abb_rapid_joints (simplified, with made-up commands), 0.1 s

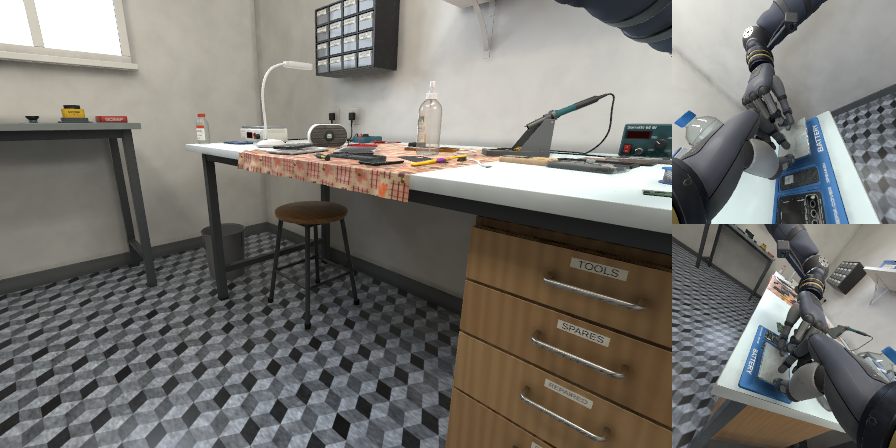R joints 44 8 -22 47 76 -74 -79, 622 -51 799, 1 34 -94, 17 93 33, 1, tips 15 35 125, 16 58 125, 6 44 74, -10 40 66, -21 39 60. L joints 57 14 -65 43 113 -57 -77, 626 17 800, -1 -30 -95, -18 94 -29, 1, tips 15 -35 124, 16 -58 126, 6 -44 74, -10 -40 66, -22 -39 59. Torso joints 701. Base. Camera 16 160 856, 66 69 -29, 72 -69 0
T_ROB_R: MoveAbsJ [44.3,7.8,-21.9,46.5,76.3,-74.1,-78.8], v10, fine, tool0;
T_ROB_R: g_MoveTo 1.2;
T_ROB_R: Set_thumb [15.4,34.9,124.7];
T_ROB_R: Set_index [16.0,58.5,125.1];
T_ROB_R: Set_middle [6.3,43.8,74.4];
T_ROB_R: Set_ring [-9.8,40.2,65.9];
T_ROB_R: Set_little [-21.2,39.3,59.7];
T_ROB_L: MoveAbsJ [57.3,14.5,-65.1,43.1,112.7,-56.5,-76.9], v10, fine, tool0;
T_ROB_L: g_MoveTo 1.1;
T_ROB_L: Set_thumb [14.9,-34.8,123.9];
T_ROB_L: Set_index [16.3,-57.9,125.5];
T_ROB_L: Set_middle [6.2,-43.8,74.3];
T_ROB_L: Set_ring [-9.6,-40.2,66.0];
T_ROB_L: Set_little [-21.6,-39.2,59.4];
Set_torso [701.5];
Set_base [0.0,0.0,0.0];

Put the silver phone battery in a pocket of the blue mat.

T_ROB_R: MoveAbsJ [44.8,7.2,-21.8,44.5,76.6,-73.5,-80.3], v80, fine, tool0;
T_ROB_R: g_MoveTo 0.0;
T_ROB_R: Set_thumb [16.4,43.9,121.7];
T_ROB_R: Set_index [16.0,58.8,125.1];
T_ROB_R: Set_middle [6.3,43.9,74.6];
T_ROB_R: Set_ring [-9.9,40.6,66.0];
T_ROB_R: Set_little [-21.0,39.3,60.0];
T_ROB_L: MoveAbsJ [57.2,13.3,-64.7,41.3,112.9,-56.7,-78.2], v80, fine, tool0;
T_ROB_L: g_MoveTo 0.0;
T_ROB_L: Set_thumb [16.5,-43.0,121.3];
T_ROB_L: Set_index [16.3,-58.2,125.6];
T_ROB_L: Set_middle [6.2,-43.7,74.4];
T_ROB_L: Set_ring [-9.7,-40.2,66.1];
T_ROB_L: Set_little [-21.4,-39.1,59.2];
